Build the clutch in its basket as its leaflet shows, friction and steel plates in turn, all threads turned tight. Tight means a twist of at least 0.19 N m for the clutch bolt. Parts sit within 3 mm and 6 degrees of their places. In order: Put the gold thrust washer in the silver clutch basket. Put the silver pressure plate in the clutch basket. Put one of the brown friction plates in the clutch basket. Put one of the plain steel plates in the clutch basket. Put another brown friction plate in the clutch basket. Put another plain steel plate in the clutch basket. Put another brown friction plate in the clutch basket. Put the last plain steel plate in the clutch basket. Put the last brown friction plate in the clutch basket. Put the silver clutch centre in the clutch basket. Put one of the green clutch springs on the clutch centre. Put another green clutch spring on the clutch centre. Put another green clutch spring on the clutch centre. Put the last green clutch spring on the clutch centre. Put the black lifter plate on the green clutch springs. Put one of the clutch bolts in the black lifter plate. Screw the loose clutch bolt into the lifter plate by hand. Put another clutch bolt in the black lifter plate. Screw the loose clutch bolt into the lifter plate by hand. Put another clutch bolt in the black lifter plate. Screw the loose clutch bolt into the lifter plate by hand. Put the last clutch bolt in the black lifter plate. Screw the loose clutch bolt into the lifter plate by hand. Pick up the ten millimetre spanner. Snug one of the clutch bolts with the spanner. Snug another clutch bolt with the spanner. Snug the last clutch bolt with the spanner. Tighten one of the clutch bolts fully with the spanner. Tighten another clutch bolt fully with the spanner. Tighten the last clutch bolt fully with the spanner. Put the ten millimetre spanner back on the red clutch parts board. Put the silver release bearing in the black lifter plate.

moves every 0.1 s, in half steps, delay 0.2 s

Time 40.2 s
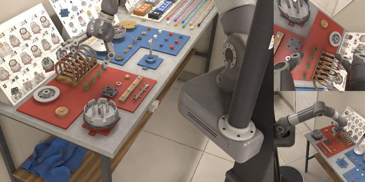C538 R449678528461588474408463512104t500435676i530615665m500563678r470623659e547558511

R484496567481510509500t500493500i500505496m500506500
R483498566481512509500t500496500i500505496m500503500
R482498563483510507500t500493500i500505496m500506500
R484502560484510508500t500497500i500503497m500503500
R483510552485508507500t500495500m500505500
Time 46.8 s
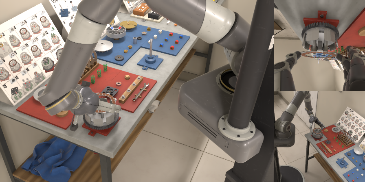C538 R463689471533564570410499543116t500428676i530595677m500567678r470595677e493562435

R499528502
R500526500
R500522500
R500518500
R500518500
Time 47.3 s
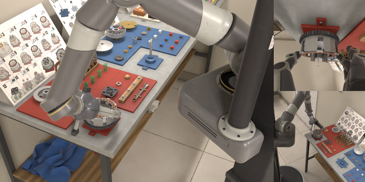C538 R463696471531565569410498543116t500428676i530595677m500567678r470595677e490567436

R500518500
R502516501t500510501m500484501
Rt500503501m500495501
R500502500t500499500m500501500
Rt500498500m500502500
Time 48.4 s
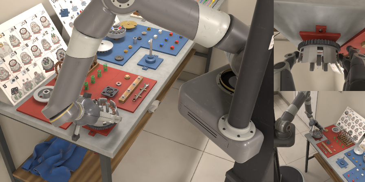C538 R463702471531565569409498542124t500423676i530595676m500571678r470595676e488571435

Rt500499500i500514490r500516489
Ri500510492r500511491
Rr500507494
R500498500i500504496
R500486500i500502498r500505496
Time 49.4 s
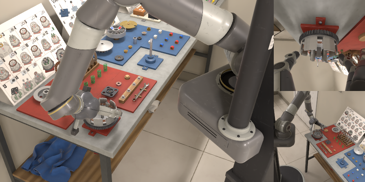C538 R463693472530566569409498542131t500422676i530624657m500576678r470625657e491566436

R492456570484498513500
R489474588476498517500
R489484602472496519500t500504501i500499501m500494501r500498501
R486486606472496522500t500501500i500501500m500499500r500500499
R487488604471496524500t500503501i500499501m500495501r500499501
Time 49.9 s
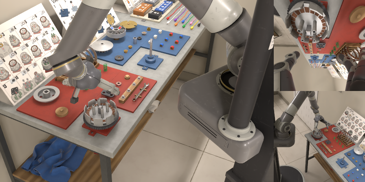C538 R460681489521579558409495541129t500423676i530624657m500575678r470624657e504549449

R488490607471496524500t500500499i500500499m500501499r500502499
R488490607471496524500t500502500i500499501m500495500r500500501
R487492604472496522500t500501499i500503498m500501499r500500499e548498571
R487490604471494524500i500505496e541506563
R486490606471494524500i500503497r500501499e541516573
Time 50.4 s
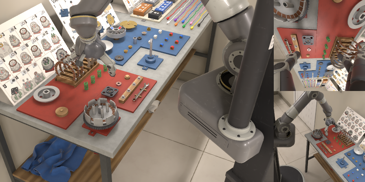C538 R456678518502594534409487540121t500425676i530621660m500570678r470624657e520543472

R487492611473496525500m500501500e541530583
R487494611471496526500t500501500e542542589
R485492607471496526500e547558600
R486492606473496525500m500499500e550574606
R486494606473494525500e544588600
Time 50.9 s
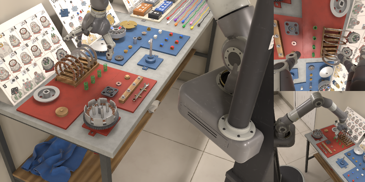C538 R451676547480598508411479540123t500426676i530625657m500572678r470625657e530549493

R485498600473494525500
R486508581478498521500m500499500
R488522562483498517500t500501500m500499500
R487536542486498512500t500503501i500498502m500494501r500499501
R487546525491500509500t500501500i500500501m500499500r500499500
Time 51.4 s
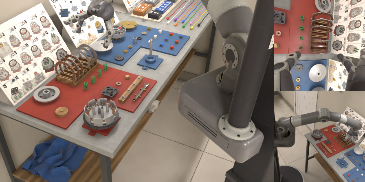C538 R447675572462591485414471542121t500426676i530625657m500571678r470625657e539573517

R487554511497500505500r500499500
R488558499498500503500r500501499
R491550496
R492536497i500501499r500501500
R496518499
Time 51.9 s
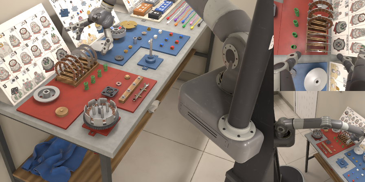C538 R444689576458588478415470543118t500428676i530624658m500570678r470625657e536592523

hold
Ri500502498
hold
hold
R498506499
R495512497
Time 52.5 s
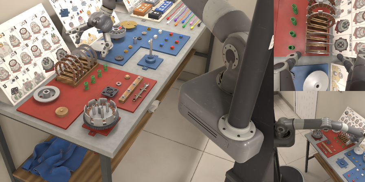C538 R443692576458588479415469543118t500428676i530623659m500570678r470625657e535595523

R491520496503500500500
R488522496t500503500i500502498m500497500
R489522495t500505500m500495500
R491518496501500498500m500495500
R494510498t500504500m500494500
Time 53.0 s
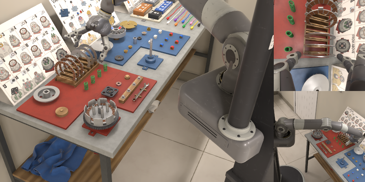C538 R441697575458588480415469542116t500429676i530622659m500569678r470625657e533598523

Rm500494500
Rt500502500m500494500
Rt500499500m500498500
Rt500504501i500501499m500491501r500498501
Rt500509501i500497502m500484500r500494505
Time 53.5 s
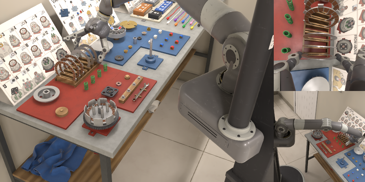C538 R440699575458589480415469542107t500432676i530622660m500563678r470625657e532600523

Rt500513501i500493505m500481500r500493506
R500490500i500492506r500492506
R500478500t500515500i500495504m500480499r500492506
R500450500i500498501r500492506
R501426498r500492505
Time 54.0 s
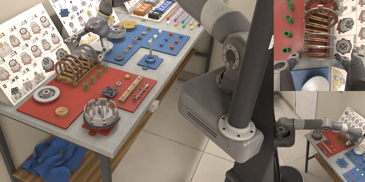C538 R440697575458589480415469542104t500433676i530610669m500560678r470616664e532599523

R503414492501500498500i500500499r500492505
R504416481502500497500i500502499r500492505
R508432461506502492500r500492505
R512450442510502490500r500492504
R516472423513502485500
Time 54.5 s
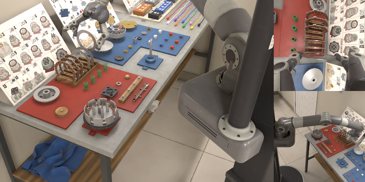C538 R440677572460590482414470542103t500433676i530604673m500560678r470605672e534584520

R519488408516504482500
R520498399518504481500r500496501
R523500396519502479500
R522500393519502477500
R521502395519504477500
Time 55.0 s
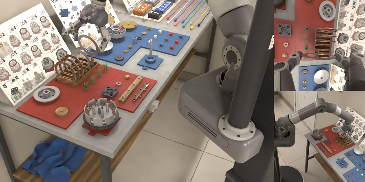C538 R446673549473596498412476541103t500433676i530607671m500560678r470596676e535557504

R520504396519504479500
R521502395519504479500
R521502395519504479500
R519502398521502478500e468480411
R519504398521502478500
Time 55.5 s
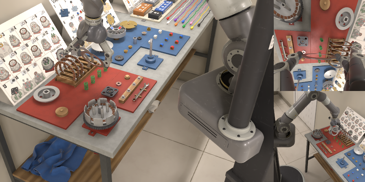C538 R453673520491598517410484541103t500434675i530607671m500561678r470594676e526541477

R519504398521504478500
R519504393521504478500
R519504393521504478500
R517508400521504481500
R517514407520504482500
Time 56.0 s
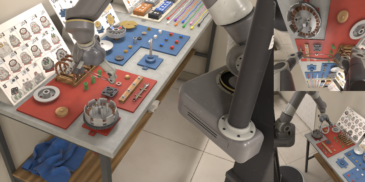C538 R460674491509593535409493542103t500434675i530607671m500561678r470594676e519537453

R513528430513502485500
R506542460507500490500
R503542482503500495500
R502534494
R501520498
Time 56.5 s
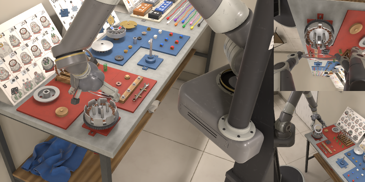C538 R464681473521586547410498543103t500434675i530607671m500561678r470594676e510542438

hold
hold
hold
hold
hold
R500508500
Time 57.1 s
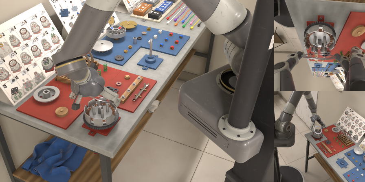C538 R464685473521586547410499543103t500434675i530607671m500561678r470594676e507545437

R500516500
R499522502
R499522502
R500520500
R500516500
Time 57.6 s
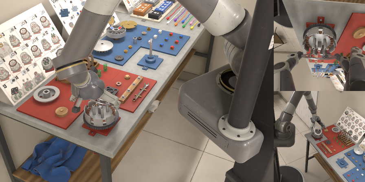C538 R464689473521586547410499543103t500434675i530607671m500561678r470594676e505547437

R500512500
R500510500t500510501m500484500
Rt500503500m500495500
Rt500499500m500501500
Rt500498500m500502500
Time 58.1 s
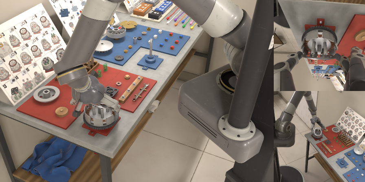C538 R464693473521586547410499543104t500433676i530607671m500561678r470594676e502550437

hold
hold
Rt500498500i500504497m500504500r500507497
Rt500497500i500511492m500507500r500515492
Rr500521488
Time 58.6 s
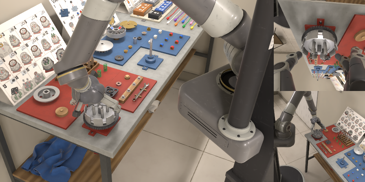C538 R464693473521586547410499543108t500431675i530607671m500563678r470594676e502550437

Rt500499500i500508494r500519488
Ri500505495r500516489
Ri500506495
R502498501498500499500i500508493r500506495
R502488501
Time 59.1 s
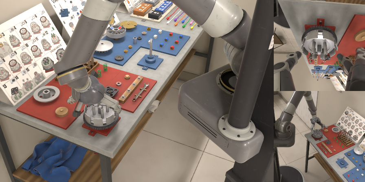C538 R464692473521586547410499543118t500428676i530617663m500569678r470621661e502550437

R499474504499500502500t500499500
R497458515495498504500i500503497
R491448533489498509500t500498500m500502500
R482460563478496517500
R476476586471494524500t500498500m500502500e548468571
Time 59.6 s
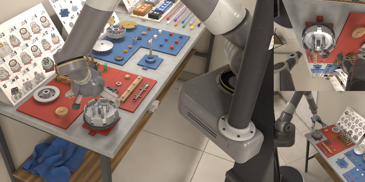C538 R463686475519588544409498542118t500428676i530622660m500569678r470624657e506546439

R473486596467494526500e541480571
R472488598466494527500t500498500m500501500e536490580
R473490596469494527500t500498500m500502500e535498589
R476492593471494526500e536508594
R476494589473494528500t500498500m500502500e535516599
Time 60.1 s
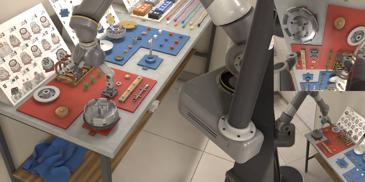C538 R455680498497598519408490539122t500426676i530622659m500572678r470624657e518539457

R473494589472494529500e536526602
R474494592469494530500t500498500m500502500e535538603
R472494598468494531500e531554608
R469494606467492533500t500498500m500502500e536572619
R469496606466492534500e539590621
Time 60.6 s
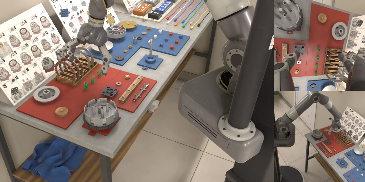C538 R447678522473596491410478537127t500424676i530622659m500574678r470624657e526545483

R470496604466494534500m500502500e538606615
R472504591471496531500t500499500
R472516574476496527500
R475530549482498522500
R479542529487500515500
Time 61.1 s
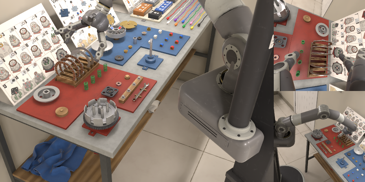C538 R438677548451579463415465539131t500422676i530622659m500576678r470624657e533570512

R481552509493500510500
R482558497
R486550492
R490536493
R495520497
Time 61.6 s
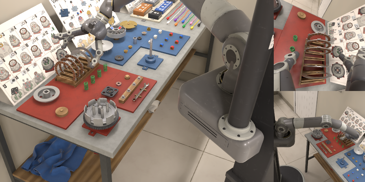C538 R433689553444570456418461541131t500421676i530622659m500576678r470624657e531592521

hold
hold
hold
R497506498
R490512493
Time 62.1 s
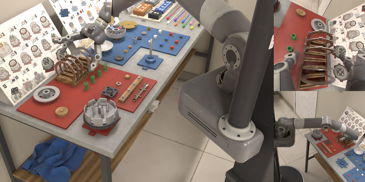C538 R432693552444570456418460542131t500421676i530622659m500576678r470624657e530596521

R486516488
R486518488t500505500i500503497m500496500
R488516489t500506500m500495500
R489514492m500495500
R493508495i500503497m500495500
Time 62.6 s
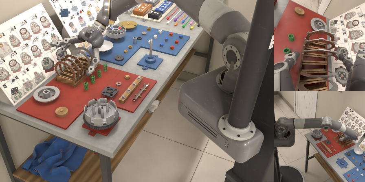C538 R429697550444570456418461541128t500423676i530622659m500575678r470624657e528598521

Rt500502500m500495500
R500498500t500502500m500495500
Rt500499500m500499500
Rt500503501i500502498m500492501r500498501
Rt500509502i500499501m500485502r500493506
R500498500t500513502i500495504m500480501r500493506
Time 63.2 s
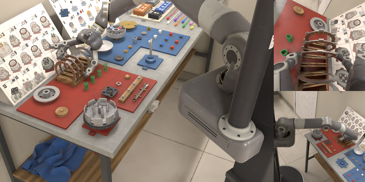C538 R427698549444570456418461542119t500426676i530621660m500569678r470624657e527599520

R500488500i500493506r500492506
R500472500t500514501i500492506m500480500r500492506
R501446498i500493505r500492506
R501426498i500495503r500492505
R505418493502500497500i500499501r500492505
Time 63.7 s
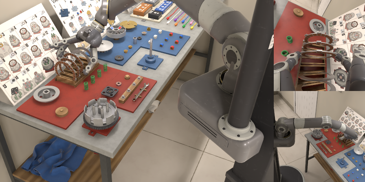C538 R427694549444570456418461542116t500427676i530612668m500567678r470613666e528597520

R508422481506500492500i500501499r500492505
R513438465512502486500r500492505
R518458451520504482500r500492504
R524478436527504475500
R530492426531506470500
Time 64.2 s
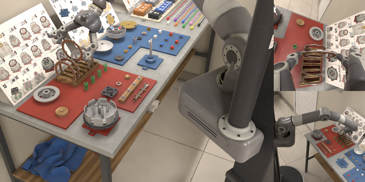C538 R430675544448577463416463540116t500428676i530604673m500567678r470602673e530576514

R531500419532508469500r500497501
R533504418535508468500
R533506418535506468500e466438385
R531506419535506468500e470454393
R530506423536506469500e466466395
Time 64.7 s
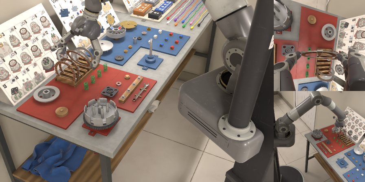C538 R439674524469595493411474537116t500428676i530603674m500567678r470595676e525549488

R528506422535506471500e465478397
R528508422535508471500e463490400
R530508420536508469500e461500406
R530508420538508471500e460508418
R528510422538508471500e456520420
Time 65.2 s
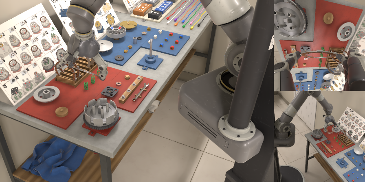C538 R449676503495597525408486537116t500428676i530603674m500567678r470595676e518540461

R530512420538506471500e450532411
R531510419540506472500e449542402
R530512420540508472500
R528518426537508475500
R521530443529504479500
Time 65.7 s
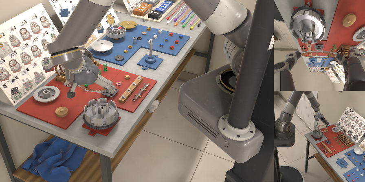C538 R459678481520580556409495540116t500428676i530603674m500567678r470595676e508545437

R513544465519502487500
R507546483510502493500
R503538495
R503524500
hold
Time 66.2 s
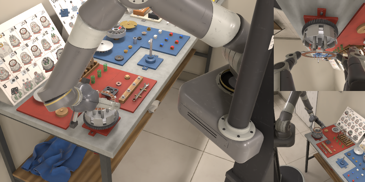C538 R463687471532564570410499543116t500428676i530603674m500567678r470595676e497560420

hold
hold
hold
R500500500
R498500499
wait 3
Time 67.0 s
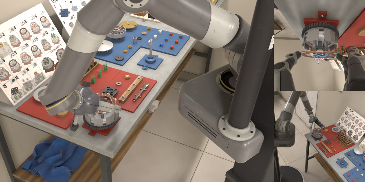C538 R463689471532564570410499543116t500428676i530603674m500567678r470595676e495562420

R499508502
R499518502499500502500
R499524502
R499526502499500502500
R500524500
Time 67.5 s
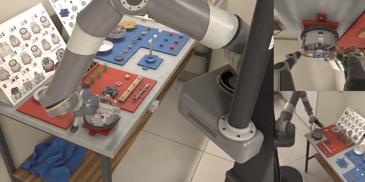C538 R463692471532565569410498543116t500428676i530603674m500567678r470595676e494564420

R502522501
R502518501
R500516500
R500516500499500502500
R500514500t500510502i500504497m500485501
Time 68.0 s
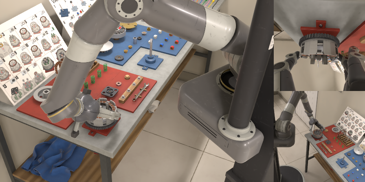C538 R463698471531565569410498543116t500428676i530603674m500567678r470595676e492568420

Rt500503501i500502499m500495501
Rt500499500i500501500m500501500
Rt500498500m500502500
Rt500497500m500503500
Ri500499500
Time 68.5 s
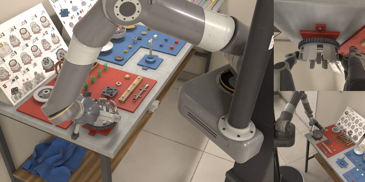C538 R463701471531566569410498543119t500426676i530603674m500568678r470595676e491570420

Rt500497500i500504498m500504500r500505498
Ri500513491m500506500r500515492
Rt500499500i500515490r500517491
Ri500512492r500516490
Ri500511491r500515489
Rr500512491
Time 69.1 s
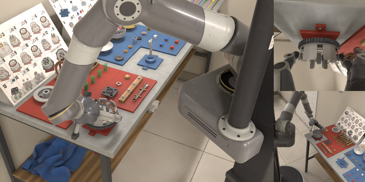C538 R463701471531566569410498543130t500422676i530615666m500575678r470610668e491570420

Ri500505496r500509493
R500498500i500505496
R500488500i500505496
R502472501
R501448506t500499500
